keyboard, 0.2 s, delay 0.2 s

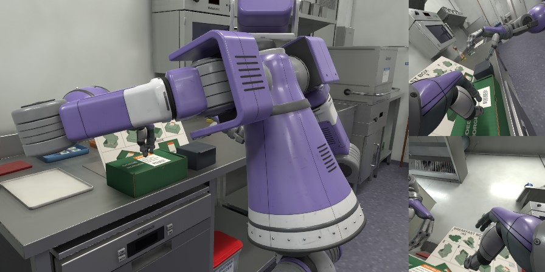R -42 254 1107, -92 37 17, -31 -91 29, 73, tips 15 3 125, 21 91 125, 4 91 125, -13 91 121. L -179 312 982, 6 98 17, -34 18 -92, 10, tips 15 -35 124, 21 -60 126, 4 -59 125, -13 -59 121. Base. Camera 1344, 0 26 97, 100 -1 0

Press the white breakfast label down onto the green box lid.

L> a12 r11 s19 z17 thumb 0 4 0 index 0 -3 0 middle 0 -3 0 ring 0 -3 0
